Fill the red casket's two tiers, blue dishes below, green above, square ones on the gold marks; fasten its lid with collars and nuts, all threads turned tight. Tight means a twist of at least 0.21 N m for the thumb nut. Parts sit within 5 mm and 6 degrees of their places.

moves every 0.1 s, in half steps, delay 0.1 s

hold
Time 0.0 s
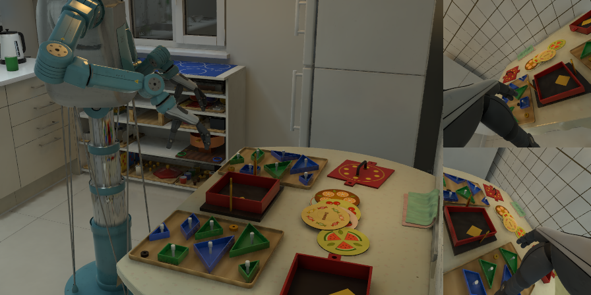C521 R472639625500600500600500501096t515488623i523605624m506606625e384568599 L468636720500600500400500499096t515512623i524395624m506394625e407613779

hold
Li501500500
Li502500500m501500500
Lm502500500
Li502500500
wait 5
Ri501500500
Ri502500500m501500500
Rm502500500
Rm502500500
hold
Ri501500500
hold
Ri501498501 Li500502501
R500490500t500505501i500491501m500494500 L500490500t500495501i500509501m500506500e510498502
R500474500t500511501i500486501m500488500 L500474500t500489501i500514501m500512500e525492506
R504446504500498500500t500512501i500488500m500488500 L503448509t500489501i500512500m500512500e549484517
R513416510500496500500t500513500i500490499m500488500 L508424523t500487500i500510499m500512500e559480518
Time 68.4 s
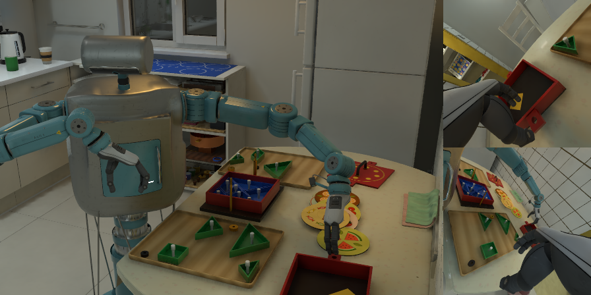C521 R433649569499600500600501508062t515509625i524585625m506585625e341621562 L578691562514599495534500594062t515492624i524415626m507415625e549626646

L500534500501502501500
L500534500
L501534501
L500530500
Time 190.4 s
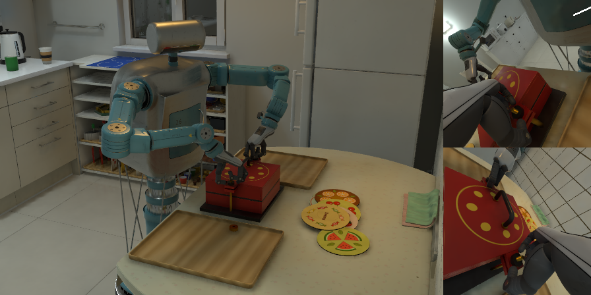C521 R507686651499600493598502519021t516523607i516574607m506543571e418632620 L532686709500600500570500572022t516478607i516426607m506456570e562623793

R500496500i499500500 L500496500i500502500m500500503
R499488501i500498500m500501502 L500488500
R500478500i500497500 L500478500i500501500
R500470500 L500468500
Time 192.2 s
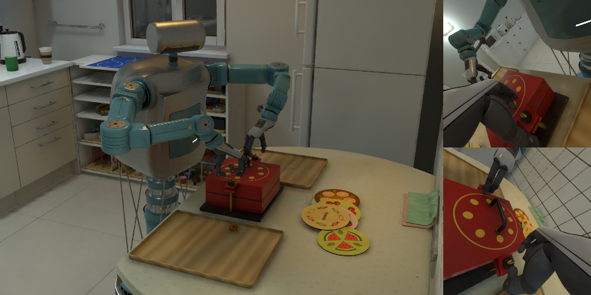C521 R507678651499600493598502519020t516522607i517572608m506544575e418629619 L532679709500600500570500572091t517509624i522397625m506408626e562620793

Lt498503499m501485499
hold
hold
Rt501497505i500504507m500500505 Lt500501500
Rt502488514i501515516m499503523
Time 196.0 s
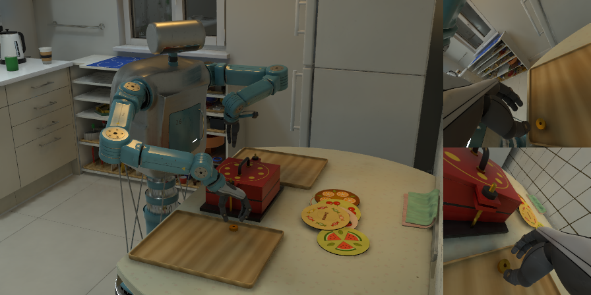C521 R508701621500600499598500519034t515522624i524571625m506572625e416637621 L510684745500600500508500400033t515477624i524429625m506429625e557619767

L496584510500514500500e492544483
L498570504
L500548500
L500530500
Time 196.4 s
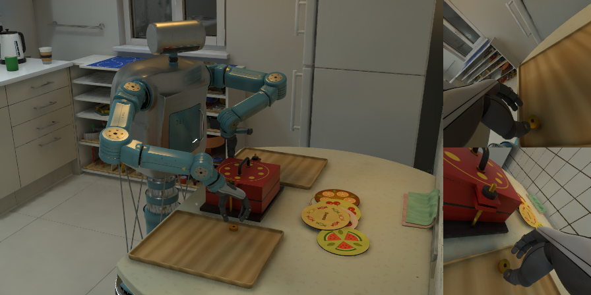C521 R508701621500600499598500519034t515522624i524571625m506572625e416637621 L510698747500600500501500400034t515477624i524429625m506428625e556626764

hold
L500504500
hold
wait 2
R500510500 L500508500
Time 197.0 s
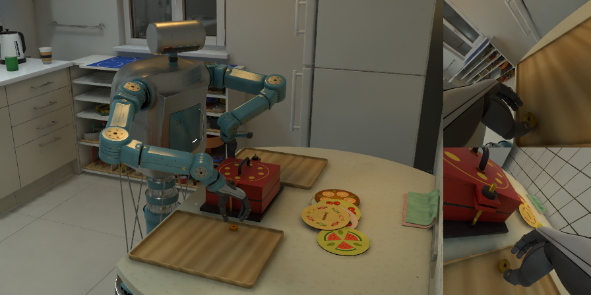C521 R508701621500600499598500519034t515522624i524571625m506572625e416637621 L510701747500600500501500400034t515477624i524429625m506428625e556628764

R501520501 L500520500
R501526501e507504502 L500526500
R501526501 L500526500
R500524500 L499526499
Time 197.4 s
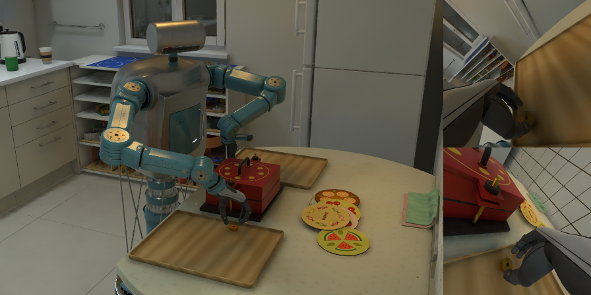C521 R509705621500600499598500519034t515522624i524571625m506572625e417638621 L510705747500600500502500400034t515477624i524429625m506428625e555631764

R499524501 L500524500
R500518500 L500518500
R500512500 L500512500
hold
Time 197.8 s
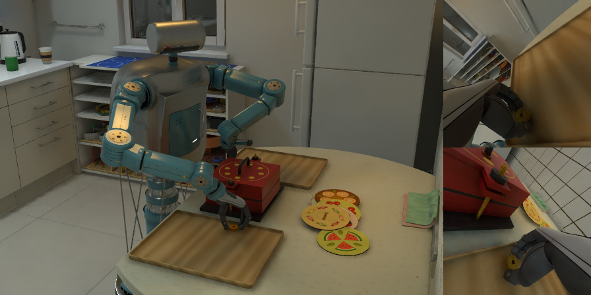C521 R509709621500600500598500519034t515522624i524571625m506572625e417640621 L510709747500600500502500400034t515477624i524429625m506428625e554634764

hold
R500500500
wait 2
Rt500505500i500495500m500495500 Lt500495500i500505500m500504500
hold
Rt500505500i500495500m500495500 Li500505500m500504500
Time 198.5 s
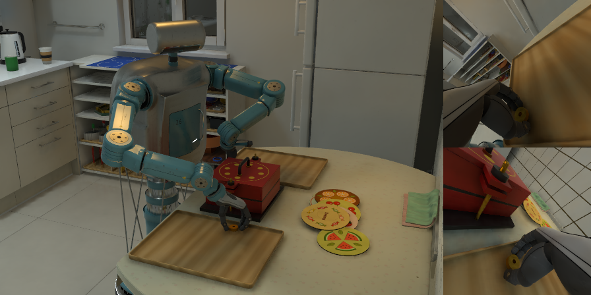C521 R509709621500600499598500519033t515523624i524571625m506571625e417640621 L510709747500600500501500400032t515477624i524430625m506429625e554634764

Rt500505500i500495500m500495500 Lt500496500i500505500m500505500
Rt500500499i500495500m500495500 Lt500501500i500501500
Rt500501500i500499500m500499500 Lm500505500
Rt500506499i500498499m500499499 Lt500497499i500502499m500500499
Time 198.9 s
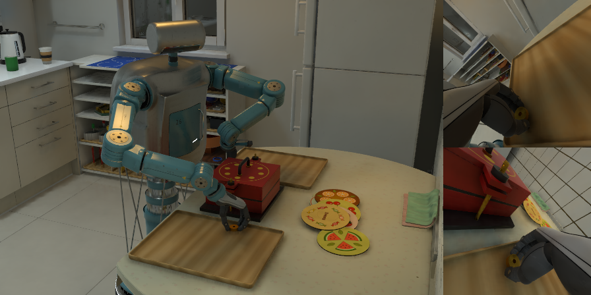C521 R509709621500600499598500519024t515526625i524565626m506565626e417640621 L510709747500600500502500400025t515474625i524434626m506435625e554634764

Rt501511498i499498499m500498499 Lt500491498i499504499m500501499
Rt501513497i499495499m500496498 Lm500500499
Lt501494499
Ri499493498m500494498 Lt501494499i500504499m500502500
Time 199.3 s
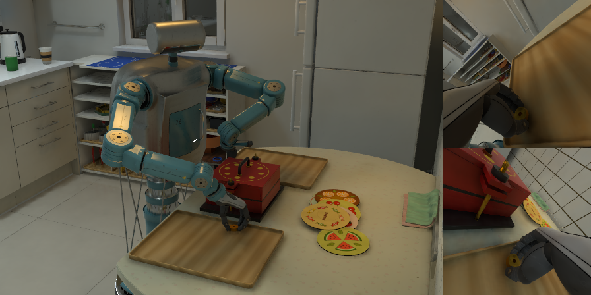C521 R509709621500600499598500519023t515528624i524566626m506565625e417640621 L510709747500600500502500400023t515473624i524434625m506435625e554634764

Lt502493499i500505499m500503499
hold
hold
R500484500 L500484500i499505499
